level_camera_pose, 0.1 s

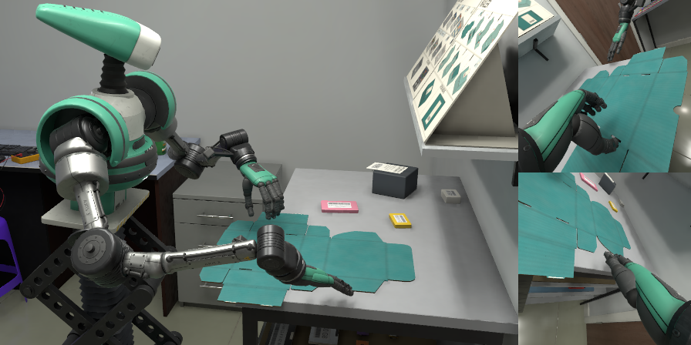R 94 626 1021, 8 100 0, 68 -6 73, 30, tips 55 104 75, 27 143 97, 4 153 102, -17 145 97, -39 121 88. L -1 571 1434, 9 98 -20, -63 21 75, 64, tips 15 -9 124, 21 -88 126, 4 -89 125, -12 -86 121, -28 -88 109. Base. Camera 636, 0 30 95, 100 1 0
R523657505508600500568494573030t500500500i500500500m500500500r500500500l500500500 L500643608509598480437521575064t500500500i500500500m500500500r500500500l500500500 B500500500

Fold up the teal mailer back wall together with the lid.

R533660501521598503556486581029i500500499m500499500l500502497 L496644599519593469442536573058t500494500i500503500m500503500
